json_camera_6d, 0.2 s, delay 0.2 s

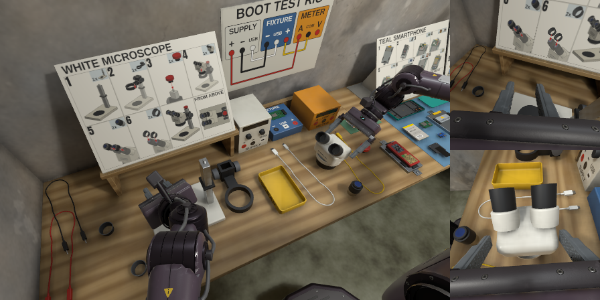R 405 -23 879, -62 72 32, -48 -67 57, 110. L -172 95 622, -52 -21 83, 80 -47 38, 34. Base. Camera 762, -1 -64 -77
{"right": {"position": [0.405, -0.023, 0.879], "rotation": [-0.620, -0.200, -0.758, -0.482, -0.666, 0.570], "gripper": 0.110}, "left": {"position": [-0.172, 0.095, 0.622], "rotation": [-0.314, -0.857, -0.408, 0.796, -0.472, 0.380], "gripper": 0.034}, "base": [0.000, 0.000, 0.000]}

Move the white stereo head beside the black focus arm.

{"right": {"position": [0.381, 0.005, 0.892], "rotation": [-0.624, -0.204, -0.755, -0.473, -0.670, 0.572], "gripper": 0.110}, "left": {"position": [-0.172, 0.095, 0.622], "rotation": [-0.313, -0.858, -0.408, 0.796, -0.472, 0.380], "gripper": 0.034}, "base": [0.000, 0.000, 0.000]}
